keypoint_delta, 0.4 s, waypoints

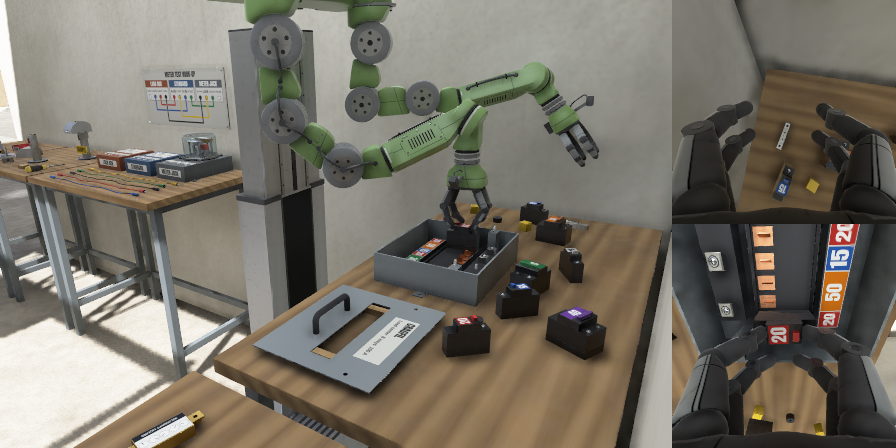R 309 397 1148, 3 100 1, -82 2 57, 36, tips 18 -25 147, 18 27 147, -18 18 145, -18 -18 145. L 679 275 1324, 53 80 -28, -46 0 -89, 70, tips 18 43 147, 18 -43 147, -18 -43 147, -18 43 147. Base. Camera 485, -1 32 95, 100 4 0

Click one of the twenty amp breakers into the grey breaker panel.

R500513500487501509512500491t500507498i500490497m500498499r500502499 L500500500497499496501500504t500500500i500500500m500500500r500500500 B500500500
